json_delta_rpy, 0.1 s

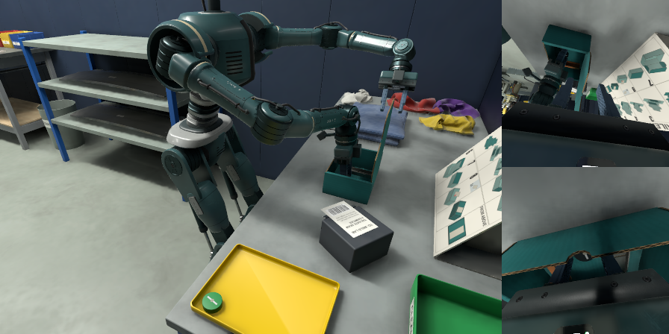R 497 16 817, 16 -1 -99, 4 100 -1, 49. L 581 185 1011, 3 -64 -77, 100 0 4, 44. Base. Camera 594 -869 1341, -39 77 -50, 89 45 0

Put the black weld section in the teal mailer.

{"right": {"rotation": {"roll": 0.2, "pitch": 0.1, "yaw": 0.0}, "grip": 0.46}}
